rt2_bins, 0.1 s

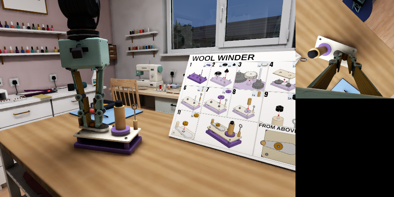R 617 148 82, 0 0 -100, -40 92 0, 23. Base. Camera 208 -296 270, 84 49 -22, 50 -87 -4

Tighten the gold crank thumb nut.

0 128 128 128 128 128 126 200 128 128 128
